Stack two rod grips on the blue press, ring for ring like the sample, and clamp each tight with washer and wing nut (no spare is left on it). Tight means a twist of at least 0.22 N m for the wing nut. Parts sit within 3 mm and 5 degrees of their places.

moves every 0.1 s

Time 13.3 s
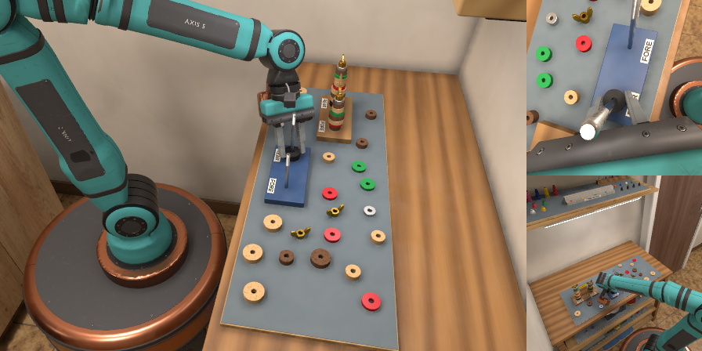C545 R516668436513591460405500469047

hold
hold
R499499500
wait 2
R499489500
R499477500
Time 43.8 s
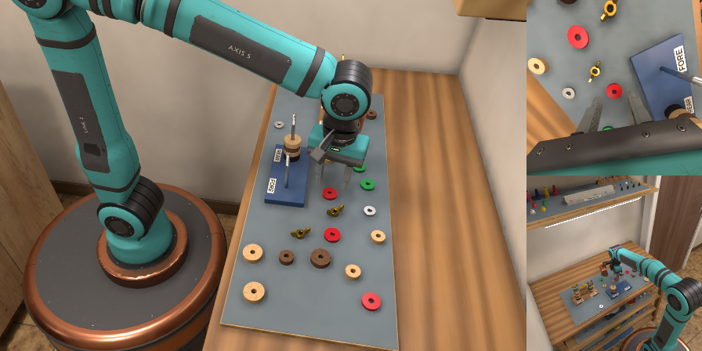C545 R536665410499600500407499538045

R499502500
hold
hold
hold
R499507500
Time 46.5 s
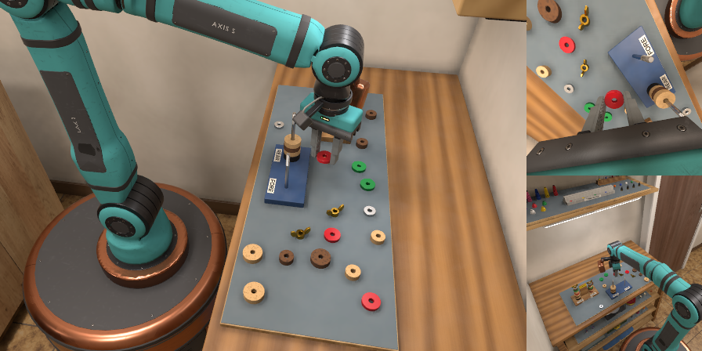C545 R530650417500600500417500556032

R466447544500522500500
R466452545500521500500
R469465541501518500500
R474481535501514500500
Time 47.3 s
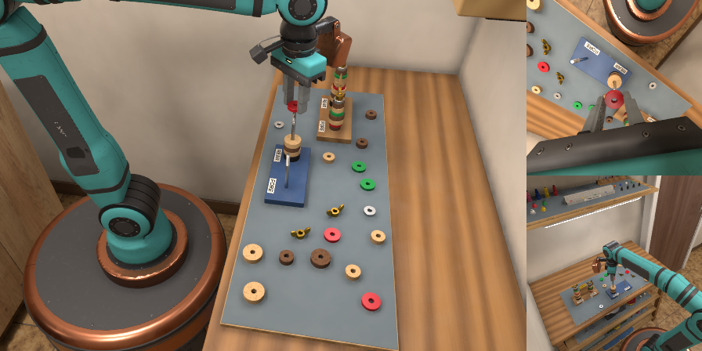C545 R516635436500600500438500579032

hold
hold
hold
R499500500
R498502500
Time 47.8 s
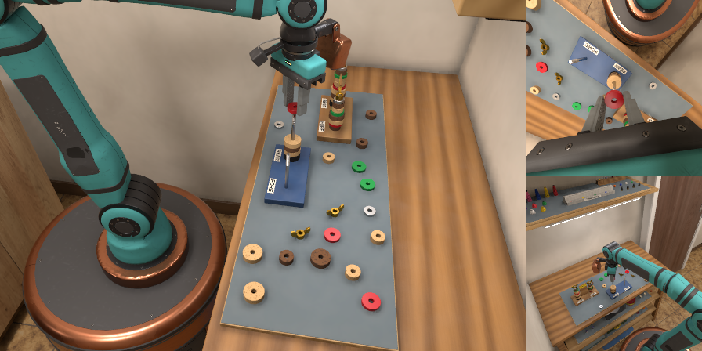C545 R516636437501600500438500579032

R498504500
R498506500
R499507500
R499506500
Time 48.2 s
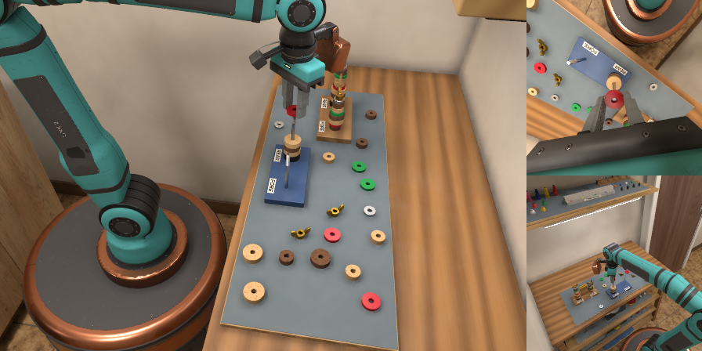C545 R516638437500600500438500579032

hold
hold
hold
hold
R499506500
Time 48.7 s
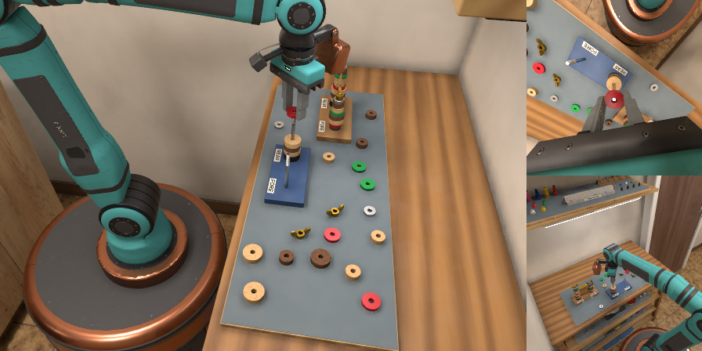C545 R516639437500600500438500579032

R499515500
R499527500
R500534500
R499536500
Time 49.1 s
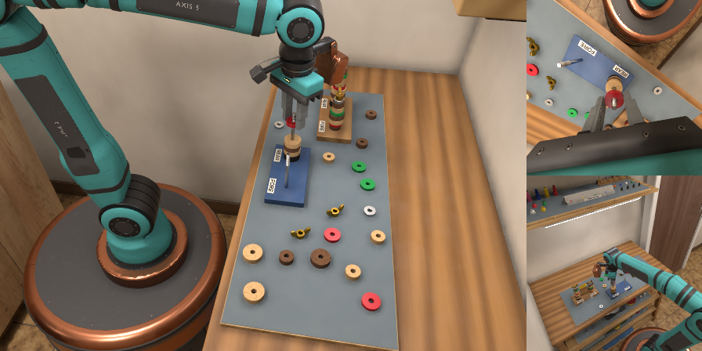C545 R516647436500600500438500579032

R499533500
R499525500
R499517500
R499510500
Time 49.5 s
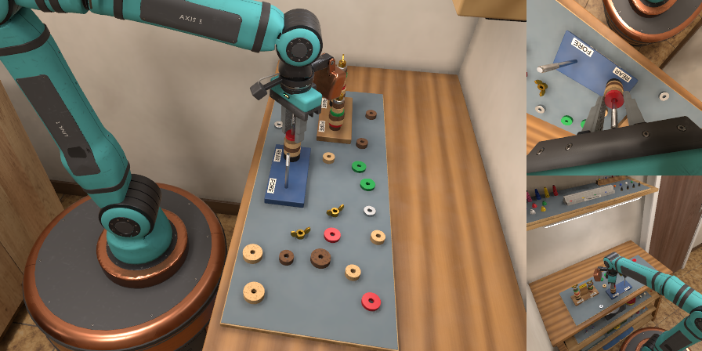C545 R516655436500600500438500579032

R499505500500500500515
R499502500500500500511
hold
hold
hold
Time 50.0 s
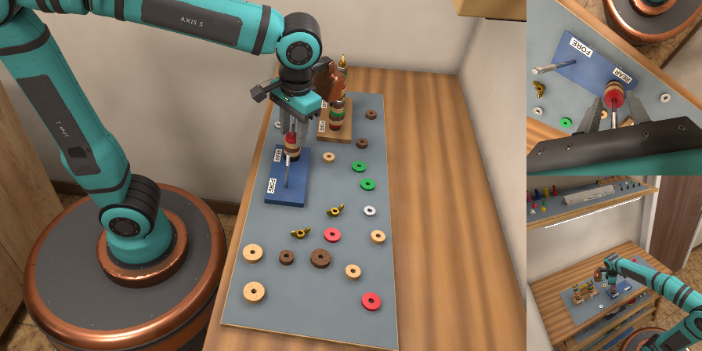C545 R516656436500600500438500579043

hold
R499489500
R499477500
R500459500
R500446500500501500500
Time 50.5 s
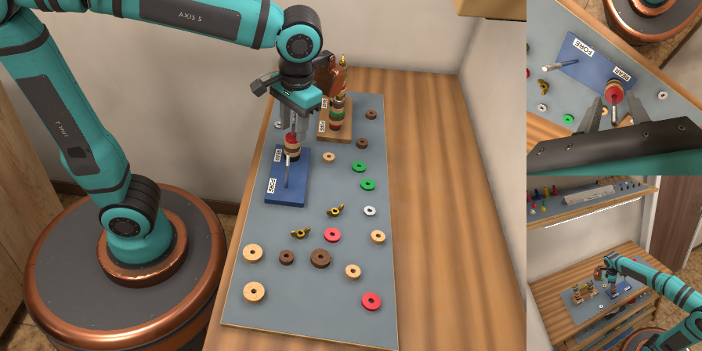C545 R516651436500600500438500579043

R502437496500502500500
R506437490500505500497
R516456476500509500507
R526482462500513501500
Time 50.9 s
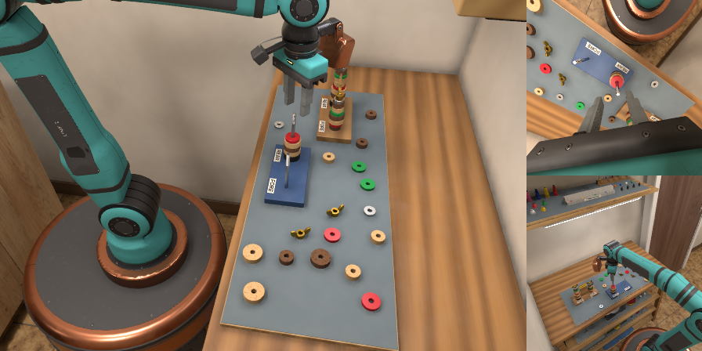C545 R517633434501600500441500581040

R534508451500516501500
R537523446500518501500
R537530445499519500500
R537533445499521500500
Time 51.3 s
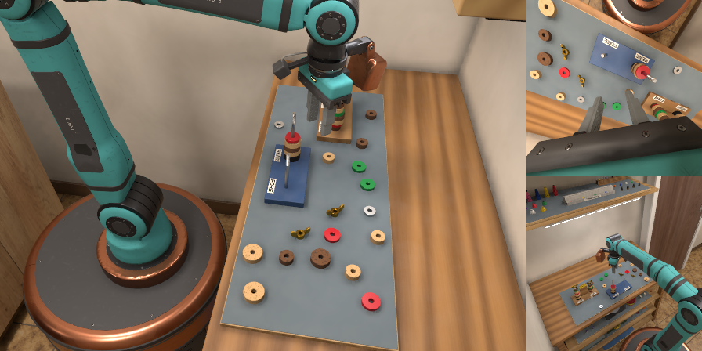C545 R529637419500600501457499590040

R537535445499521499500
R537535445499522499500
R537535445499521499500
R537534445499521500500
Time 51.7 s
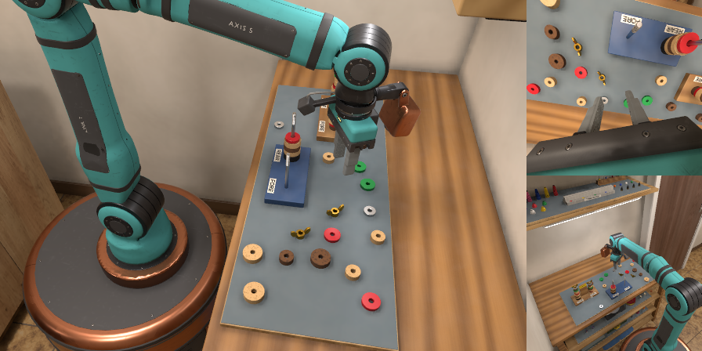C545 R540647402500600501478499598040

R537534446499519500500
R536534447499518500500
R532532454499514499500
R526529462499511499500
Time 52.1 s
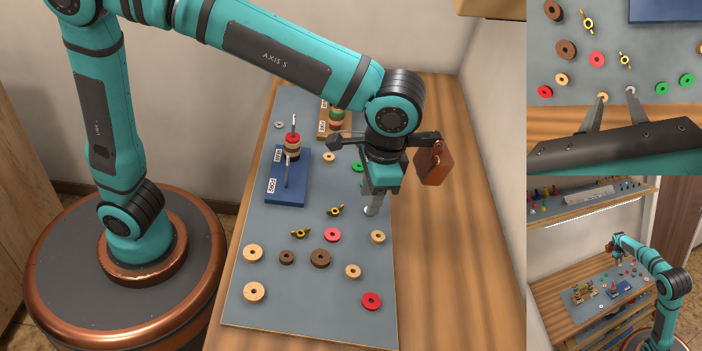C545 R551658386500600501497499600040

R517525475499507499500
R509520487
R503514495
hold
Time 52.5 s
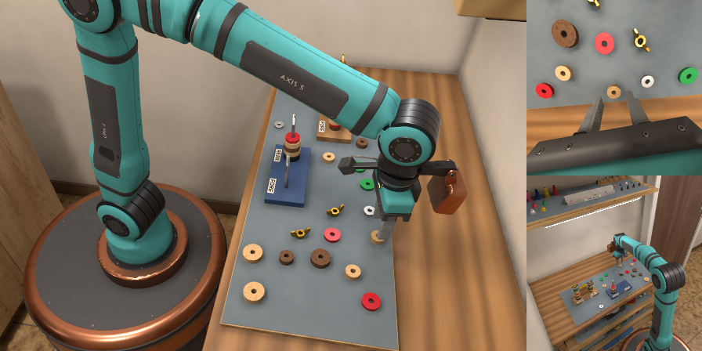C545 R556665380500600500504500600040

R499502500500500500500
hold
hold
hold
R500507501
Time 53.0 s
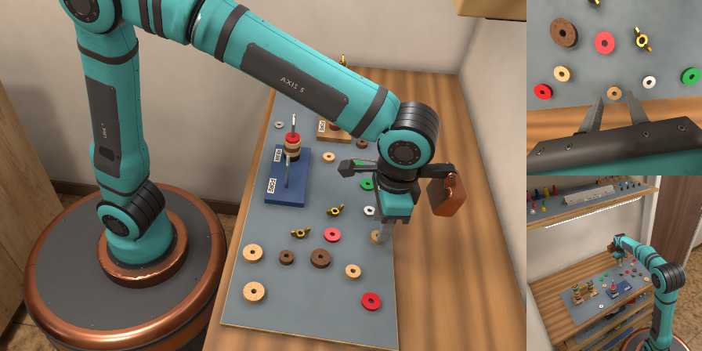C545 R556666380500600500504500600040

R500515501
R500521501
R499520500
R499514500
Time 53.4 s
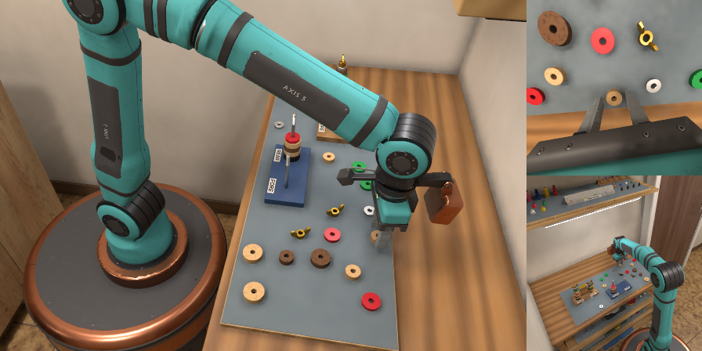C545 R556672380500600500504500600040

R499508500
hold
hold
R499499501
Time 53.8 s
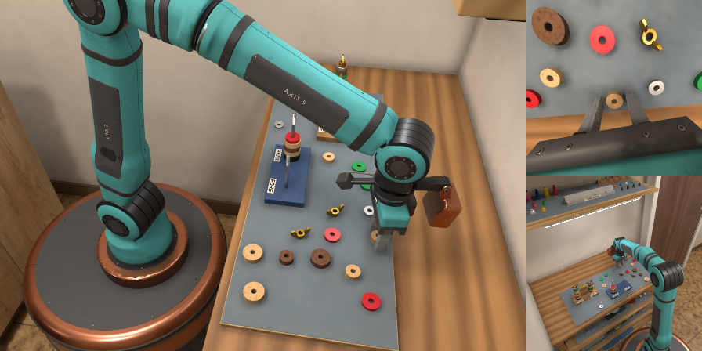C545 R556673380500600500504500600040

R499499501500500500479
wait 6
R499498501
hold
hold
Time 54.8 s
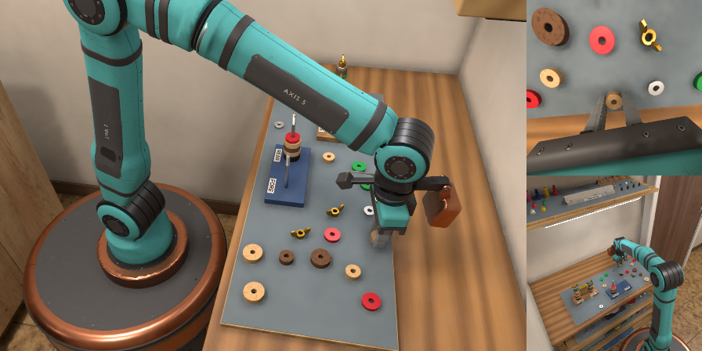C545 R556673380500600500504500600027

R497489504500501500500
R494480509500502500500
R484470522500504500500
R475465535500507500500
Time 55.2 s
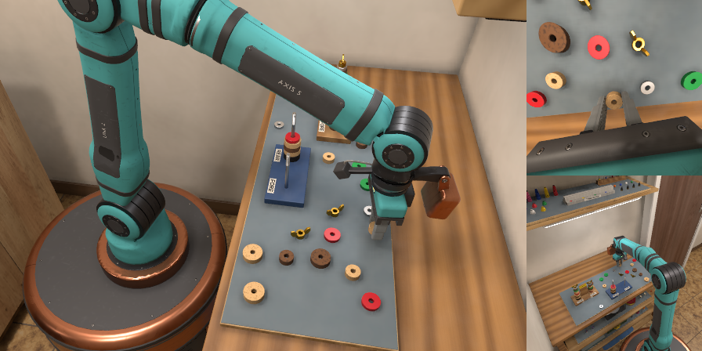C545 R554668383500600500506500600027

R467462547500510500500
R463460553500513500500
R461459555500515500500
R461458555500516500500
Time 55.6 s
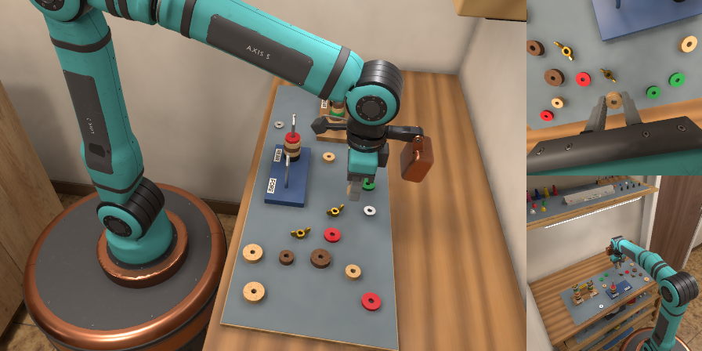C545 R543656399500600500519500598027

R460459556501516500500
R460458556501517500500
R460459556501517500500
R460459556501516500500
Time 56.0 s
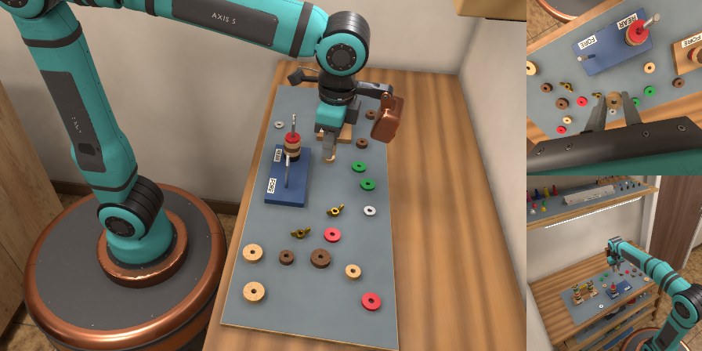C545 R531644416501600500536500593027

R460459555501515500500
R461461554501514501500
R465472548500512501500
R471486541500509501500
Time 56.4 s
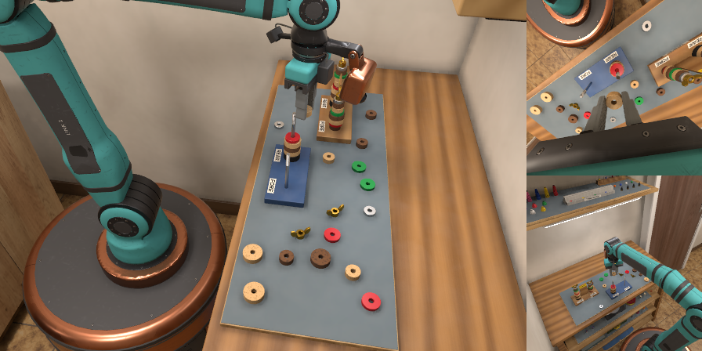C545 R520633432500600499550500587027

R480502527501506500500
R489510515
R495510506501502500500
hold
